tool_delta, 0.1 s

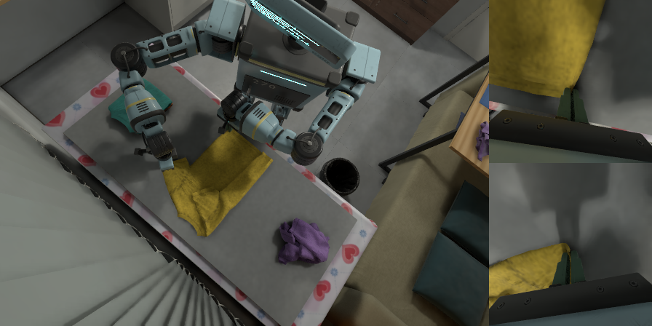R -149 1058 307, 0 100 -3, -28 2 96, 5. L 99 1058 479, 3 100 -3, -77 4 63, 3. Base. Camera 1086, 15 95 29, 99 -16 0

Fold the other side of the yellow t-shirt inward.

R500498503499500500495 L500498502500500500497 B500500500
